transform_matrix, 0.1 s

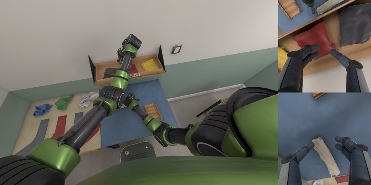R 537 -46 878, 5 0 -100, -95 30 -5, 55, tips 0 -36 145, 12 35 147, -12 35 147. L 717 -52 1222, 13 0 -99, 48 88 7, 30, tips 0 24 145, 12 -23 147, -12 -23 147. Base. Camera 102 -17 1789, 51 -12 -85, -23 -97 0
right matrix: -0.295 -0.954 0.052 0.537 -0.955 0.296 -0.003 -0.046 -0.013 -0.051 -0.999 0.878; gripper: 0.055; thumb: 0.000 -0.036 0.145; index: 0.012 0.035 0.147; middle: -0.012 0.035 0.147
left matrix: -0.870 0.475 0.133 0.717 0.480 0.878 0.002 -0.052 -0.116 0.065 -0.991 1.222; gripper: 0.030; thumb: 0.000 0.024 0.145; index: 0.012 -0.023 0.147; middle: -0.012 -0.023 0.147
base: 0.000 0.000 0.000

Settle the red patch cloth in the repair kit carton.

right thumb: 0.000 -0.037 0.146
left matrix: -0.928 0.353 0.120 0.717 0.357 0.934 0.009 -0.066 -0.109 0.051 -0.993 1.205; thumb: 0.000 0.025 0.146
